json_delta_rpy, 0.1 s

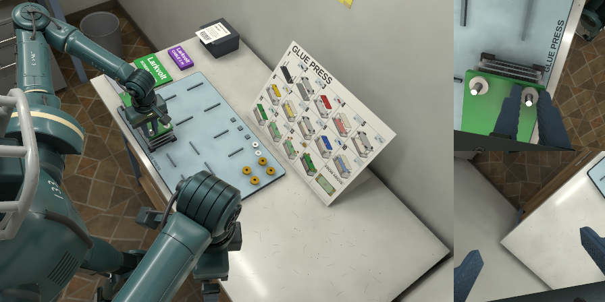R 404 -102 437, 0 0 -100, 0 100 0, 110. L 252 408 99, 0 0 -100, -87 -50 0, 19. Base. Camera 394 -297 1054, 7 54 -84, 100 -8 4

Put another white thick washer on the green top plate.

{"left": {"grip": 0.31}}
